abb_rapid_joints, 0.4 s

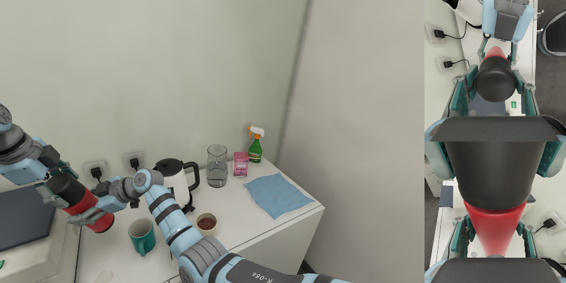R joints 50 -12 60 40 -67 -69, 623 54 264, 50 75 -43, 87 -41 28, 68. L joints 88 -11 31 8 -104 -90, 598 67 359, 22 -19 -96, -94 23 -26, 67. Torso joints 401. Camera 97 -49 706, 72 -47 -50, -54 -84 0
T_ROB_R: MoveAbsJ [49.8,-12.3,60.4,40.2,-67.0,-69.1], vmax, fine, tool0;
T_ROB_R: g_MoveTo 67.5;
T_ROB_L: MoveAbsJ [88.0,-11.4,31.4,8.3,-104.2,-90.4], vmax, fine, tool0;
T_ROB_L: g_MoveTo 66.6;
Set_torso [401.2];

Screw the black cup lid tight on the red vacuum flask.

T_ROB_R: MoveAbsJ [49.6,-12.4,60.5,40.2,-66.9,-69.3], vmax, fine, tool0;
T_ROB_R: g_MoveTo 57.9;
T_ROB_L: MoveAbsJ [87.5,-11.2,32.8,8.8,-105.0,-111.5], vmax, fine, tool0;
T_ROB_L: g_MoveTo 57.0;
